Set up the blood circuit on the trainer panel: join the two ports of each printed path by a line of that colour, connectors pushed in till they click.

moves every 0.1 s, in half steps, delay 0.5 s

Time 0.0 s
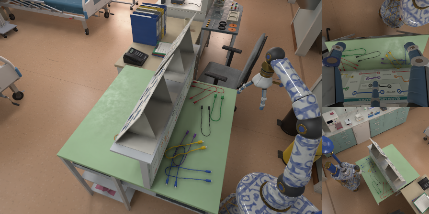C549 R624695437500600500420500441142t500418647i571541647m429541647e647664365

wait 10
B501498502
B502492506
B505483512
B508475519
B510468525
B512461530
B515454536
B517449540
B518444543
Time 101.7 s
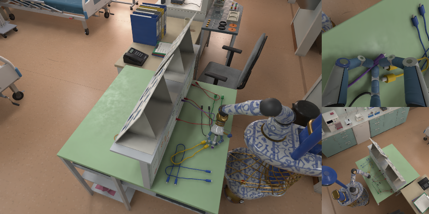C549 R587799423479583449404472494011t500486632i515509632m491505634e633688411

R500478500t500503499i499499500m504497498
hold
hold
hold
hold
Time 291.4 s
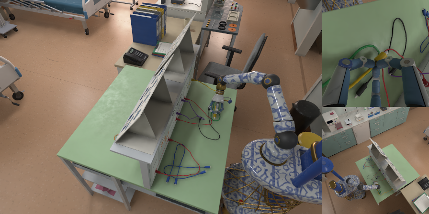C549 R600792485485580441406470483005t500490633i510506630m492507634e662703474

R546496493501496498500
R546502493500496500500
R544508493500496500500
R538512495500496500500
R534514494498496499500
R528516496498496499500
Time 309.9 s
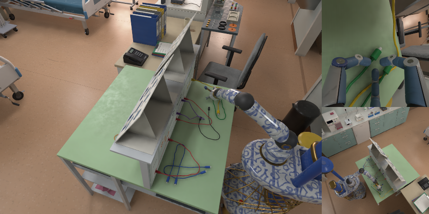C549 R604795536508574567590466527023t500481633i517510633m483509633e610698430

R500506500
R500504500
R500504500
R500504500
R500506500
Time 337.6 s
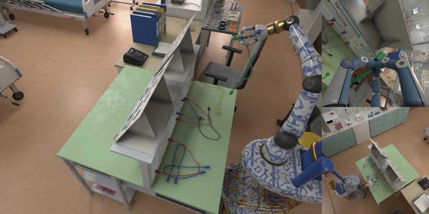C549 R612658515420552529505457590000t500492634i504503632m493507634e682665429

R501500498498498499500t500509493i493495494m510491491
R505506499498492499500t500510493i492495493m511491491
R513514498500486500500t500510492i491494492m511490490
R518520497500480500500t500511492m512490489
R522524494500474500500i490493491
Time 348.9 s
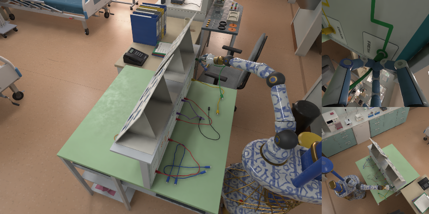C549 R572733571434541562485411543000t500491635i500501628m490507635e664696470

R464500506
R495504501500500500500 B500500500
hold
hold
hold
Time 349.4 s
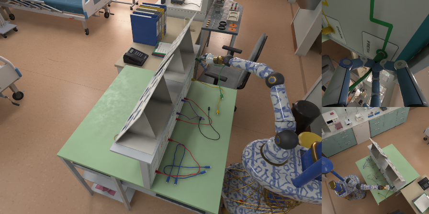C549 R571733572434542562484411543000t500490634i499501627m490507634e663697470

hold
hold
hold
hold
hold
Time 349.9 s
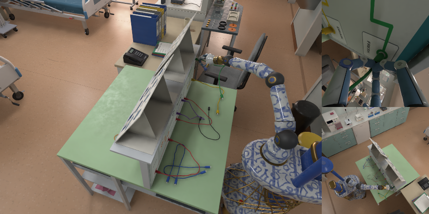C549 R571733572434542562484411543000t500491634i498501627m490507635e663696470

R493502500
R492500498
R491500495
R490500494
R487498495
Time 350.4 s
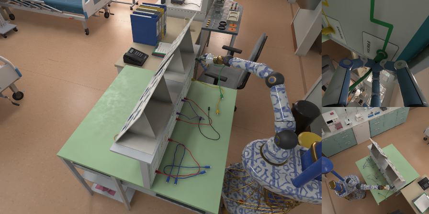C549 R571733572434542563484411543000t500491634i498501627m491507635e663696470

R485498498
R481498500
R478500501
R476500502
R470500503
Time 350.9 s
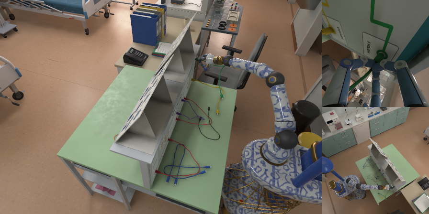C549 R571733571434542563485411543000t500491634i498502627m490507635e663696469

R467500504
R465500504
R462502505
R495504501500500500500i491493493
R494504499
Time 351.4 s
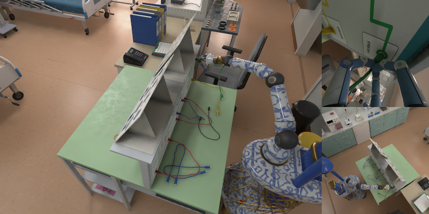C549 R571733571435542563484411543000t500491634i498501627m490507635e662696469

R491502499500498500500
hold
hold
hold
hold
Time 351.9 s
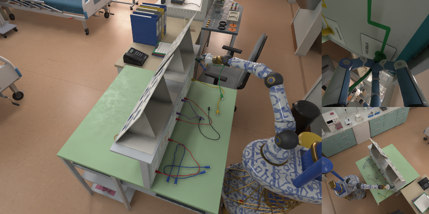C549 R570733571435542563484411544000t500491634i498501627m490507634e661696469

hold
hold
R493502496t500517487i492493492m520487481
R498502496t500509492i500498498m513491488
R500502496t500497497i511504503m501498495
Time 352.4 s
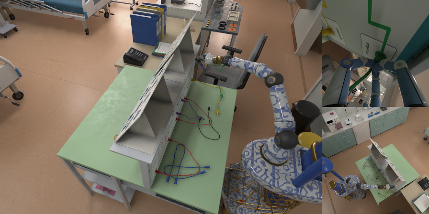C549 R570733571435542563484411543000t500491635i498501627m490507635e661696469

R504502493500498500500t500490499i518508505m494502498
R510500492t500489500i519508506m492502498
R515496490t500493500i513506504m493501498
R520494486499498502500i505503501m494500498
R525494482497496501500m499500500
R539498470493488500500
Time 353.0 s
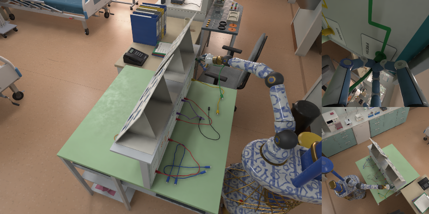C549 R570733571435542563484411543000t500491634i499502627m490508635e662695469

R547506456487476502500m502500501
R544522450483464501500
R534536448478456501500
R529542448477450500500
R530546446476450497500
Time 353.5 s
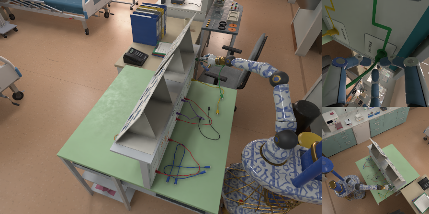C549 R574732567433542561484412544023t500481633i517510632m482510632e668693468

R528548445477450496500
R528548442477450491500
R528550442479450488500
R526550441480448486500
R528552442482450483500
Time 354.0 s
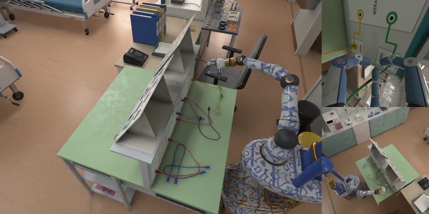C549 R585739553418550529468419549022t500481633i517510632m484510633e690704474

R526552441484450481500
R525552438487450478500
R525554436491450476500
R526554434494450475500
R526558434496450476500
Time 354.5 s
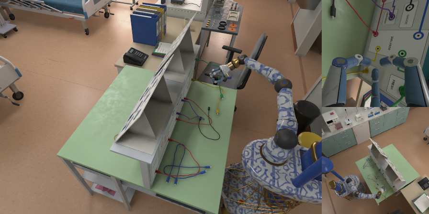C549 R593752536421558480439433543022t500481633i517510632m484510633e687718480

R523566439499454478500
R520576444501460479500e477508500
R513578454502470485500
R509574466502480489500
R505562475502486492500
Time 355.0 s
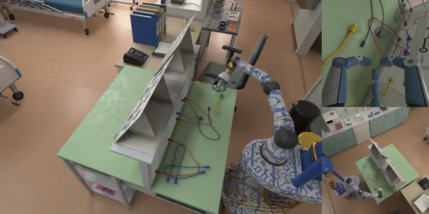C549 R601767518452568444414450514022t500481633i517510632m484510633e674725484

R504548481503490495500
R502526489501494498500
hold
hold
hold
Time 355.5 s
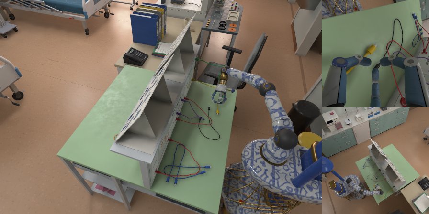C549 R607787504482573434408464485022t500481633i517510632m484510633e670729484

hold
R500500500
R501502498
R501504494
R501504491
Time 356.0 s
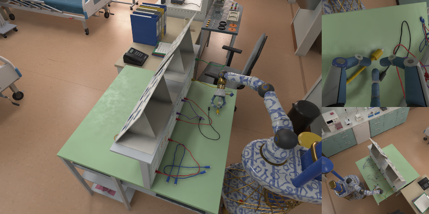C549 R608794502487574434408466480022t500481633i517510632m484510633e670731485

R501504491503502499500
R501504494
R502504492
R500504493
R500504496
R501506498
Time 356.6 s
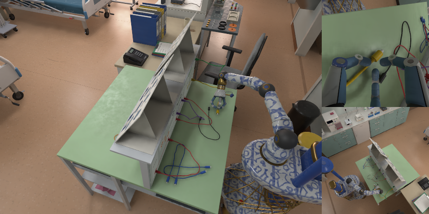C549 R608795500487574434408467480022t500481633i517510632m484510633e671731485

R500506500
R500506500
R500506500
R500506500
R500506500
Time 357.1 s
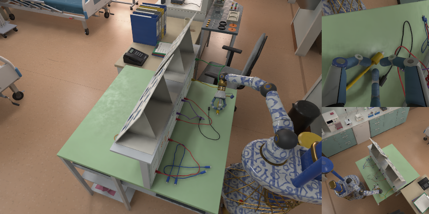C549 R608796499487575435408467481022t500481633i517510632m484510633e673730485

R500504500
R500500500
hold
hold
hold
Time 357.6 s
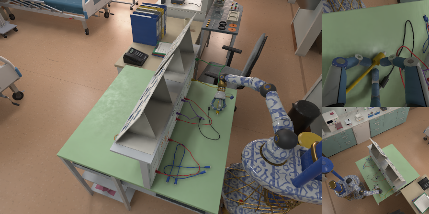C549 R608798499487575435408467481022t500481632i517510632m484510633e673731485

hold
Rt500499501
Rt500504500i496497500m504497500
R501502498
R501504498t500505500m504497500e499492497
R500506500t500504500i501500500m505497500e492490498
Rt500504500i501500500e494494499
R500506500t500504500m505498500
Rt500504500i500500501m505497500
Rt500499500i500500501
Rt500501499i498498500m503498498
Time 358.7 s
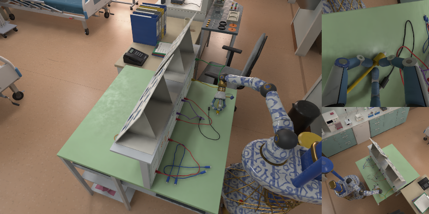C549 R608798499487575435408467481015t500486632i515509632m487507633e672730484

Rt500504497i495497497m506496495
R501500498
R501494498i495497498
R501488498
R500482500
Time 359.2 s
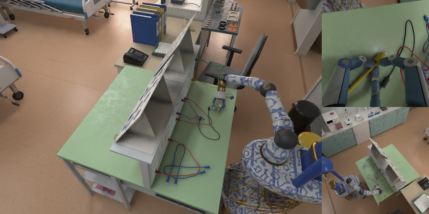C549 R608798499487574435408467481012t500489633i517510632m491506634e672729485

R500478500
R500474500
R500478500
hold
hold
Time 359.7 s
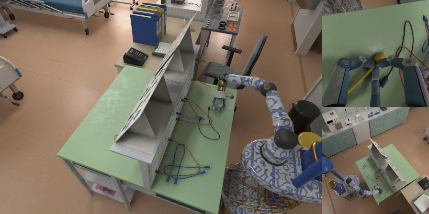C549 R608796499487575435408467481008t500489633i513508630m491505633e672729484

hold
hold
hold
R495478504500506500500t500504498
R492454509500514500500
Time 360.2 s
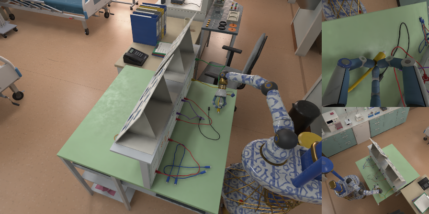C549 R608792499487575435408467481007t500489633i512507630m491506633e673726484

R491438511500520500500
R486430515499526502500i499500500
R480438521497536501500
R477452526497542501500e518470490
R476472528497546501500e523474488
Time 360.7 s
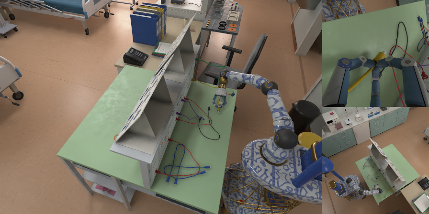C549 R607789500485575435407467484007t500489633i512507630m491506633e673725484

R475490527499548502500
R474496528499548502500
R476498528498548503500
R475500527498548503500
R475502527501546503500
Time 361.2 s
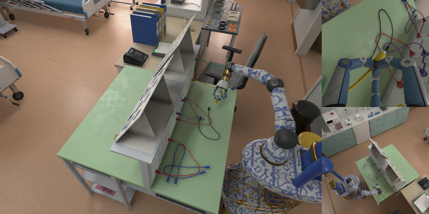C549 R602773505465574442407467514006t500490633i511507630m491506633e677717481

R475502527502546501500
R475500527499548502500
R475500527501548503500
R473500526501548503500
R473500526501548503500e491460480
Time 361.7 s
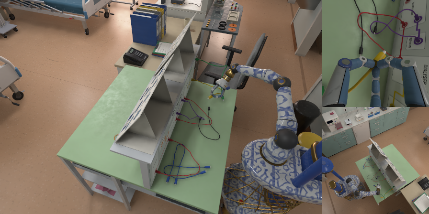C549 R594772513442572463423466554006t500490633i511507630m491506633e684712479

R473502526502548501500
R468502525502548501500
R460504527502546501500
R445510530502538501500
R436516529502530501500m506495496
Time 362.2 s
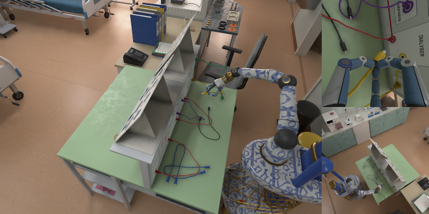C549 R586772522430571492455465582006t500490633i511507630m491506633e687705475

R439514524502520501500
R450512517503512499500
R472508509
hold
hold
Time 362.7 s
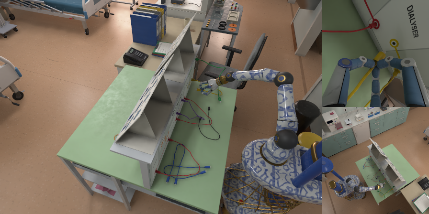C549 R574774530431570520492465593006t500490633i511507630m491506633e676696471

R498500499
R498500499
hold
hold
hold
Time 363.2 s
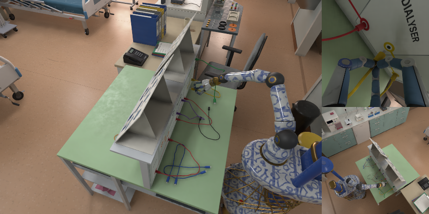C549 R566776534433569526499464593006t500490633i511507630m491506634e665697471

R495498501
R492498502498502499500
R492498502
R492498502499502497500
R492498502
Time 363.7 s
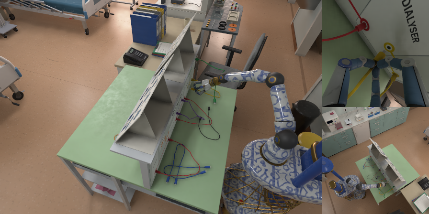C549 R566776534433569526499464593006t500490633i511507630m491506634e664697471

R491496504501504498500
R492498505e493504500
R492498502499502497500e496506502
R493498503
R492498502
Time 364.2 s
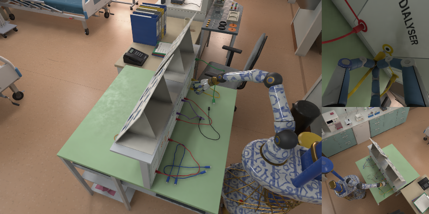C549 R563776534434571526500465594006t500490633i511507630m491506634e662697470

R495500501
R495500501e503508507
R495500501502500504500
R493500503502500508500
R492500502502500508500t500504498
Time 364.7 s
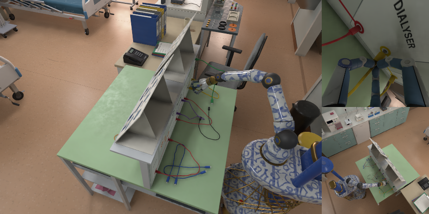C549 R561775535436572527501465594006t500490633i511507630m491506634e659698470

R492500502503500507500
R500500500500500500500t500505497i500499500m507495495
Ri499499500m508495495
R498500499500500500500t500504498i500500501m506495496
hold
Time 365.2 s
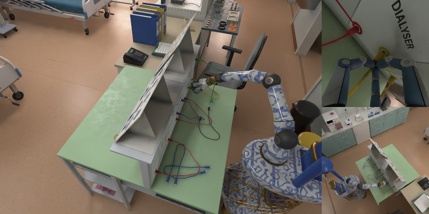C549 R560775536433569528502464593006t500490633i510506629m491506633e661700472

hold
hold
R496500500501500503500
R497498498503498507500
R496496495502498508500
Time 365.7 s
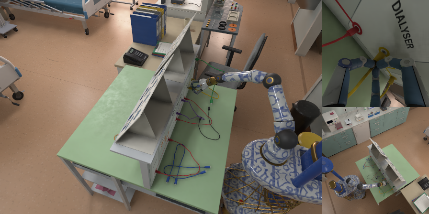C549 R561775536433568528503464593006t500490633i510506630m491506634e662700472

R495494497502500508500m507495495
R495494497503500507500
R493496500t500505497i499499499
R489498503m508494494
R486498503t500506497i498499499m509494494
R485500505t500507496i498499498m510493493
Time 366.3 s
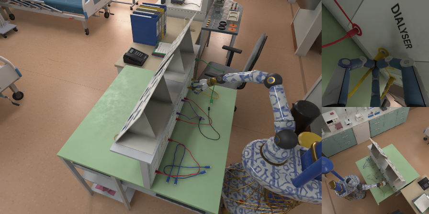C549 R560775535430565529504463593006t500490633i510506630m491506634e664701473

R484500504i497499498
R482498503i497498498m511493492
R481498505t500508495m512492491
R478500506
R477500507t500509495i498499499m513491491
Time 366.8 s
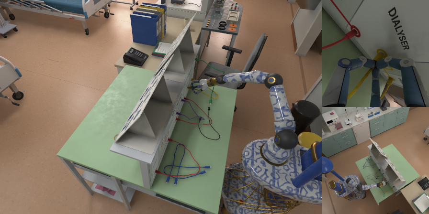C549 R559774535428563530504462592005t500490633i509505629m491506633e665701473

R474500508
R473500507t500511494i497499498m515491490
R467500508
R464500509t500512493i496498497m516491489
R496502500500500500500
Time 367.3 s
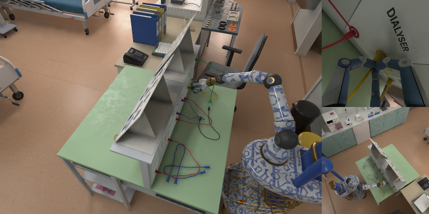C549 R558774536429564529504462592003t500489632i506503627m491506632e663702474

Rt500514494i495498497m517490489
Rt500513492i495497496m518489487
hold
Rt500513491i494496495m519488485
hold
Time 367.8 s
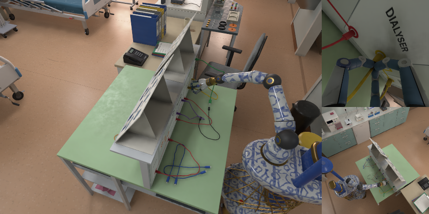C549 R558774536429564529504462592003t500488631i505503626m490505632e662703474

R490498501501500503500
R494498499
R497500498502498501500
R496502500t500514490i493495494m520487484
R497504501
R496504502
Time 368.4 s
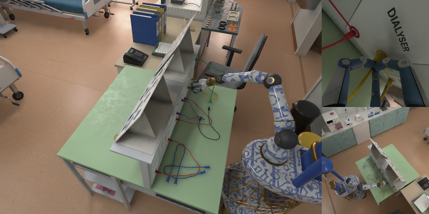C549 R559774535429564529504462593002t500490632i505504627m491507633e663702473

R493504503
R489504503
R486502503
R484500504
R482500503
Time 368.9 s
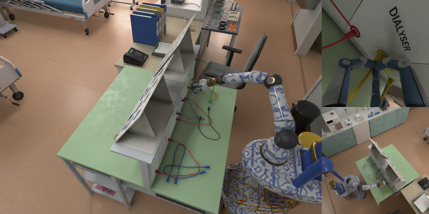C549 R559775535428563529504462592002t500491633i505504627m491507633e664702474

R479500504
R475500506
R474500508
R473502507
R475498506
